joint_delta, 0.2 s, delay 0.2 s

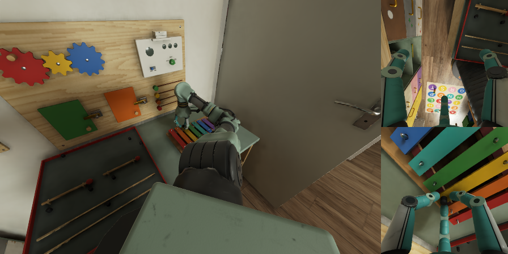R joints -22 62 45 92 117 -140 -40, 250 -661 62, 1 0 -100, 25 97 0, 24, tips 0 -20 146, 17 10 147, -18 10 146. L joints 113 19 -103 70 -105 113 -78, 577 117 291, 0 0 -100, 0 -100 0, 142, tips 0 82 147, 71 -41 147, -71 -41 147. Torso joints 248. Base. Head -75 41. Camera 47 -84 591, 20 -72 -66, -96 -27 0

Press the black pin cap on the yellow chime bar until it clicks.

R480523512504529499517501t500500501i500500500m499501500 B500500500 E501500
